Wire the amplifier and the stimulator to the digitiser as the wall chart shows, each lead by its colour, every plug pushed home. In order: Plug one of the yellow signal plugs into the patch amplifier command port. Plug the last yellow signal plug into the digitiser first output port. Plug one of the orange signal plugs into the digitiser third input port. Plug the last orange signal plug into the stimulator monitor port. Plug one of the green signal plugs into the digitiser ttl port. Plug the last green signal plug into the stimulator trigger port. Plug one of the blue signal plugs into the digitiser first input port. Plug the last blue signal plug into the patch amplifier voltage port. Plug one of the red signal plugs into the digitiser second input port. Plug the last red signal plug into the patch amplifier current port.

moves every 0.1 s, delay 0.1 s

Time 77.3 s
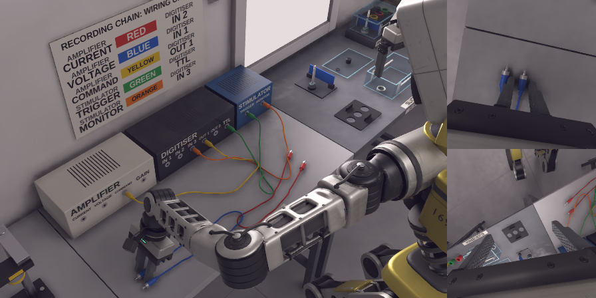C544 R618684524500600500413500451110e687649534 L455757410476594476431501572012e512682371

hold
hold
hold
hold
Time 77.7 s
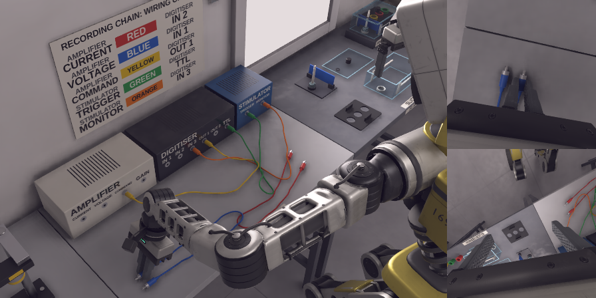C544 R618684524500600500413500451110e687649534 L455757410476594476431501572011e512682371

hold
L501489503500504500500
L502477508500508500500
L505466516500514500500
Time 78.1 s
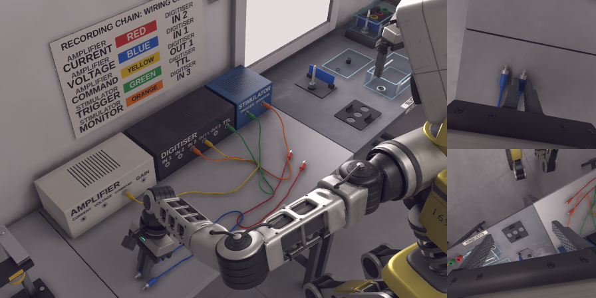C544 R618684524500600500413500451110e687649534 L455752412474594477435500576011e513681370

L507462525500520500500
L510467534500525500500
L513476542500527500500
L514485547500528500500
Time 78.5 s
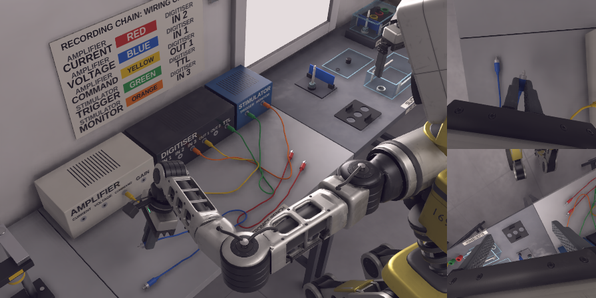C544 R618684524500600500413500451110e687649534 L459738426468594487465500594011e513681370

L514490549501528500500
L515495550501529500500
L516498551500529500500
L516499551500529500500
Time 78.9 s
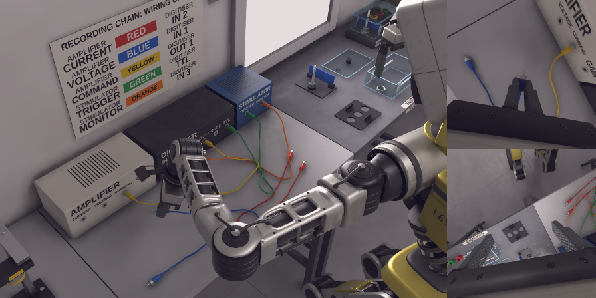C544 R618684524500600500413500451110e687649534 L466736447465594502507500600011e508682377

L516501551500528500500
L514506550500528500500
L512511548500528500500
Re500500500 L509516544501526500500e490501526
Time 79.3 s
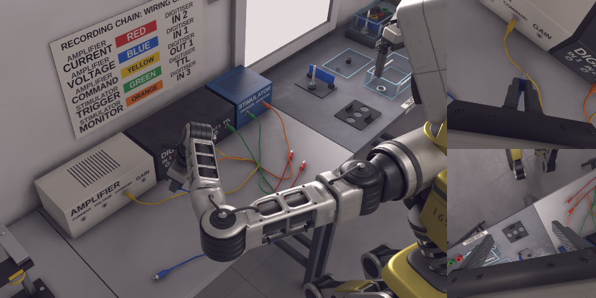C544 R618684524500600500413500451110e687649534 L472738468469594516547501588011e503683389

L506519538501523500500
L503517530501517500500
L502515520500512500500
L501508511500506500500
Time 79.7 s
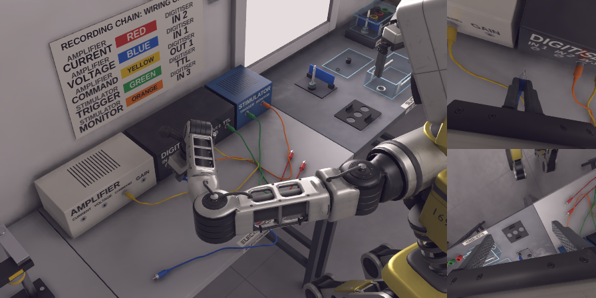C544 R618684524500600500413500451110e687649534 L474745482475594524569500572011e500684398

hold
hold
hold
hold
L494501504
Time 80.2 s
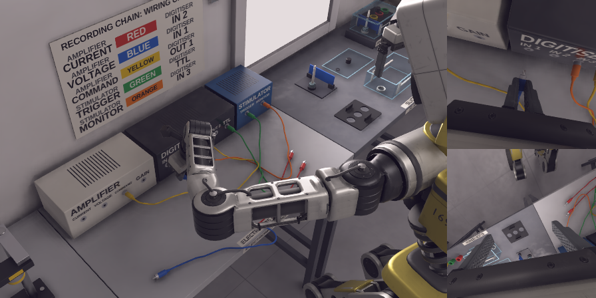C544 R618684524500600500413500451110e687649534 L474746483475594524570500571011e500684399

L489502509
L487502512
L488500513
L490499511
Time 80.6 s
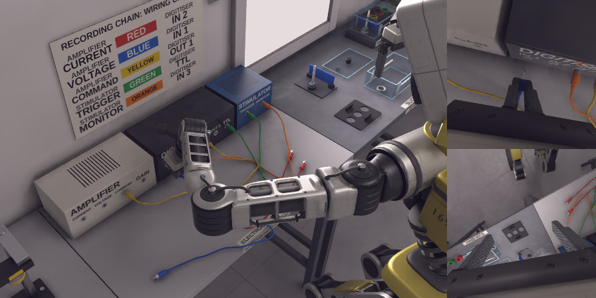C544 R618684524500600500413500451110e687649534 L470747486475594524570500571011e499685404

L492500508
L493500506
L494500505
L492500507
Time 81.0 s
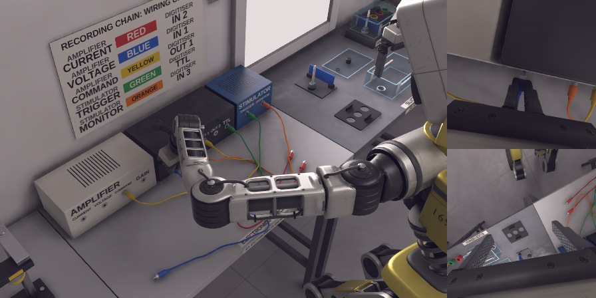C544 R619684523500600500413500451110e687649534 L467746489476594524570500571011e498685408

L490502508
hold
hold
L494502504501500501500
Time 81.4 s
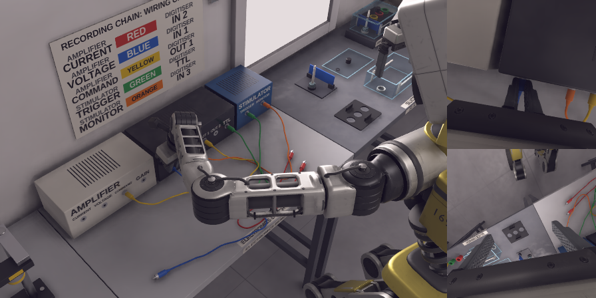C544 R619684523500600500413500451110e687649534 L466746491476594523570500571011e498685409

hold
hold
hold
L498502501
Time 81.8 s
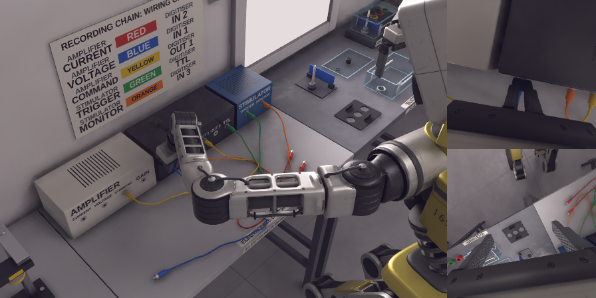C544 R619684523500600500413500451110e687649534 L466746491477594523571500571011e498685410

L500502498
L501502498
hold
hold
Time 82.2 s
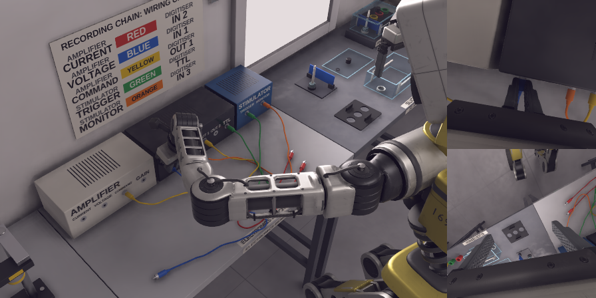C544 R618684524500600500413500451110e687649534 L466746491475594525571500571011e498685408

hold
hold
L500500500500500500500
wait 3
L500500499500500500515
hold
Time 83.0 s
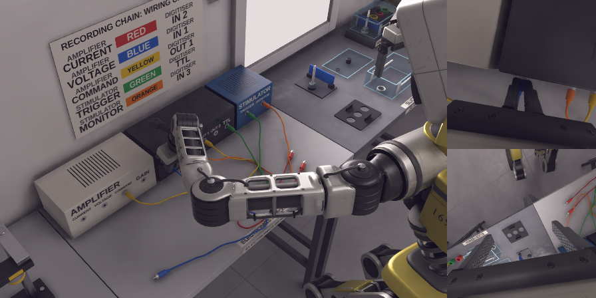C544 R618684524500600500413500451110e687649534 L466746491475594525571500571026e498685408

hold
hold
L502496499
L505488495499500499500
L507480487499497499500
